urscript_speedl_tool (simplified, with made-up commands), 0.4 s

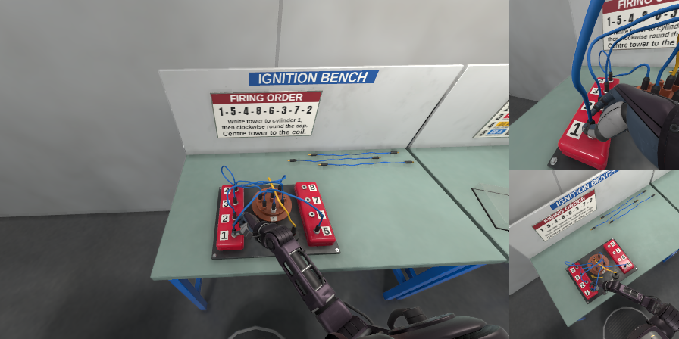R -71 636 332, -72 69 -3, -4 0 100, 8, tips 13 24 104, 13 54 105, 6 36 62, -8 34 55, -18 33 49. Base. Camera 1568, 0 72 70, 100 0 0

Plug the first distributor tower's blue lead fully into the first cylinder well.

speedl(in_tool([-0.006, -0.001, 0.003, 0.00, 0.00, 0.00]), a=5)
rq_move(255)
set_thumb([-0.003, 0.013, 0.001])
set_index([0.000, -0.019, 0.000])
set_middle([0.000, 0.000, 0.000])
set_ring([0.000, 0.000, 0.000])
set_little([0.001, 0.000, 0.003])
set_base([0.000, 0.000, 0.000])
